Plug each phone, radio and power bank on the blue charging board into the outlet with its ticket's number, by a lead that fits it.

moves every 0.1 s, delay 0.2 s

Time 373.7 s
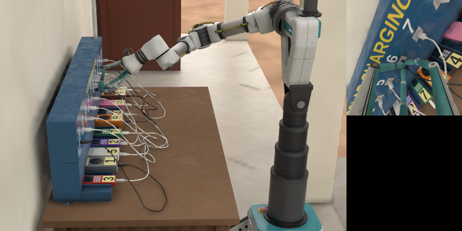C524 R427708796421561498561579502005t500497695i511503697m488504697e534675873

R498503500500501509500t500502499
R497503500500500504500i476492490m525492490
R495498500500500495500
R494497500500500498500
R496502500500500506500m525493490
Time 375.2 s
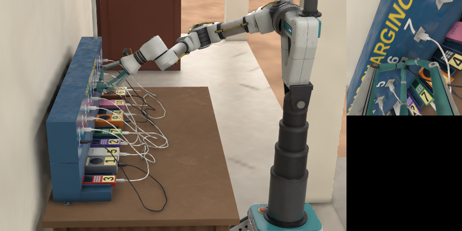C524 R425709796420560498560580502005t500497694i511503697m488504697e534675873

hold
hold
R501499499
hold
Rm525494490
hold
Ri475494490
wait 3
Ri482495494m518495494
Rt500501500i495499499m505499499
Rt500499500i501500500m499500500
R501499499t500498500i501501500m499501500
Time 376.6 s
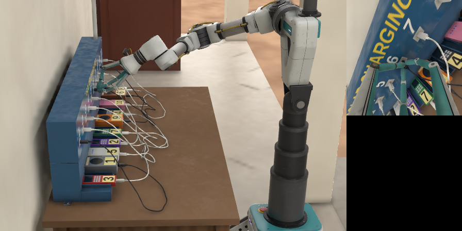C524 R426709796420560498560580501005t500497695i511503697m488504697e534675873

Rt500498500i501501500m499501500
Rt500497500i501501500m499501500
Rt500497500i502502499m498502499
hold
Rt500494502i501502501m499502501
Rt500492503i502503502m499502502
R503497499t500491503i502503502m499502502
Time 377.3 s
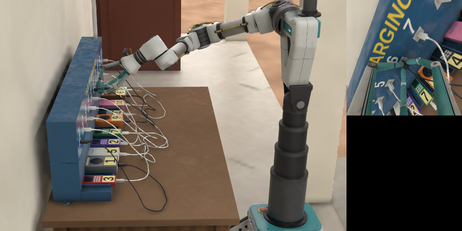C524 R426709796420560498560580501015t500492695i515505697m484506697e534675873

R510493500t500494502i501503501m499502501
R520488501i501502501
R532484502t500498501
R543484501m500501500
R552486501
